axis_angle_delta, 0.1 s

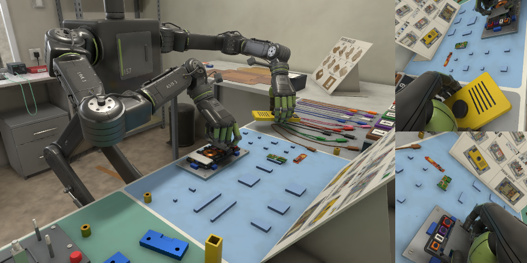R 459 -62 35, 0 0 -100, 98 -20 0, 24, tips 17 20 107, 17 73 108, 7 44 69, -10 41 61, -22 40 55. L 526 229 53, -3 -2 -100, -53 85 0, 67, tips 14 -8 125, 21 -90 125, 4 -91 125, -13 -91 122, -27 -85 109. Base. Camera 765 -709 388, -47 79 -40, 86 51 1

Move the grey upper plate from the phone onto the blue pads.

right position: 0.8 -0.5 0.7; gripper: 0.9; thumb: 0.0 0.4 -0.1; index: 0.1 -0.5 -0.1; middle: 0.0 0.0 -0.2; ring: 0.0 0.1 -0.2; little: 0.0 0.0 -0.1
left position: 0.0 0.0 0.0; gripper: 5.3; thumb: 0.4 -6.1 -2.4; index: 0.0 3.8 -0.7; middle: 0.0 2.1 -0.3; ring: 0.0 1.0 0.0; little: 0.0 0.0 0.0
base: 0.0 0.0 0.0
